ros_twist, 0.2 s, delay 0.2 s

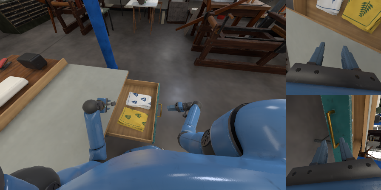R 439 -320 766, 30 81 -50, 17 47 87, 34. L 498 174 910, 51 -14 -85, -82 22 -53, 46. Base. Head -11 55. Camera 102 -15 1542, 56 -11 -82, -20 -98 0

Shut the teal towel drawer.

right_twist: {linear: {x: 0.018, y: 0.055, z: -0.046}, angular: {x: 0.00, y: 0.00, z: 0.00}}
right_gripper: {position: 0.034}
left_twist: {linear: {x: 0.000, y: 0.000, z: 0.000}, angular: {x: 0.00, y: 0.00, z: 0.00}}
left_gripper: {position: 0.046}
cmd_vel: {linear: {x: 0.000, y: 0.000}, angular: {z: 0.00}}
head: {pan: 0.00, tilt: 0.00}
